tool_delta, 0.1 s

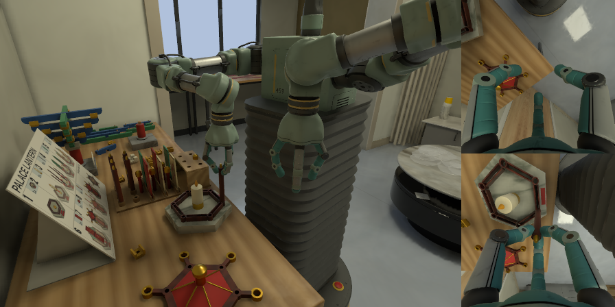R -33 373 705, -3 100 2, 100 3 -3, 8, tips 0 -16 146, 9 6 146, -8 5 145. L 140 293 511, 0 100 0, 96 0 28, 62, tips 0 39 147, 33 -20 147, -34 -19 147. Base. Camera 532, -1 41 91, 100 2 0

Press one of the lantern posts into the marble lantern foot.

R500499496500500500522t500530481i467480468m533480469 L500501499500500500501t500500500i500500500m500500500
